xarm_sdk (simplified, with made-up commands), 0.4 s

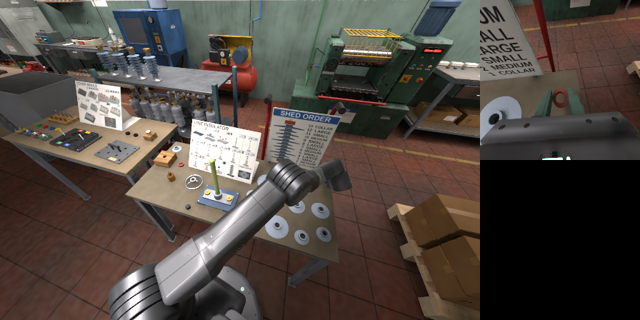R -294 -796 59, 11 -70 -71, -99 -15 1, 30. Base. Head -62 45. Camera -135 -76 763, 33 -63 -71, -89 -46 0
arm.set_servo_cartesian([-293.9, -795.6, 58.8, 179.5, -45.0, -80.7])
arm.set_gripper_position(232)
base.move(0.0, 0.0, 0.0)
head.move(-62.4, 44.9)

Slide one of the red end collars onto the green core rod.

arm.set_servo_cartesian([-230.4, -746.2, 133.4, 179.3, -45.1, -66.5])
arm.set_gripper_position(213)
